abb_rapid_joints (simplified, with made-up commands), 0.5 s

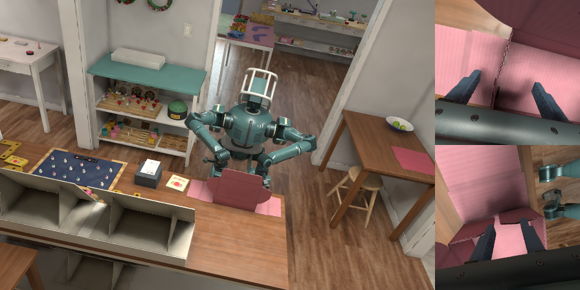R joints 115 22 -114 70 -57 91 -46, 522 -133 74, -14 2 -99, -99 4 14, 42. L joints 116 20 -113 82 -74 74 -123, 545 78 59, 21 -1 -98, -2 -100 1, 87. Torso joints 241. Base. Camera 1759 -165 1233, -80 0 -59, -12 98 16
T_ROB_R: MoveAbsJ [115.0,21.7,-114.2,70.1,-56.9,90.8,-45.6], v10, fine, tool0;
T_ROB_R: g_MoveTo 42.0;
T_ROB_L: MoveAbsJ [116.0,19.5,-113.0,82.5,-73.5,73.7,-123.0], v10, fine, tool0;
T_ROB_L: g_MoveTo 87.4;
Set_torso [241.3];
Set_base [0.0,0.0,0.0];

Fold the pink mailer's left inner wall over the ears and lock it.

T_ROB_R: MoveAbsJ [113.6,21.5,-114.8,69.7,-57.5,89.7,-46.0], v20, fine, tool0;
T_ROB_R: g_MoveTo 44.0;
T_ROB_L: MoveAbsJ [117.1,23.6,-110.4,71.5,-65.8,87.0,-137.4], v200, fine, tool0;
T_ROB_L: g_MoveTo 22.4;
